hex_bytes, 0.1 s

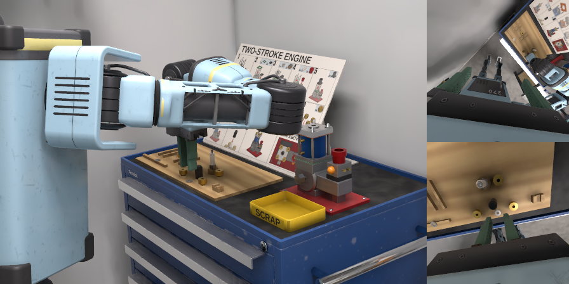R -88 504 1495, -1 100 0, 55 0 -83, 25. L -305 80 1588, 0 100 0, 93 0 -38, 110. Base. Camera 558, -2 29 96, 100 6 0

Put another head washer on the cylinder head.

800800871800800800C59800800800800800800000800800800
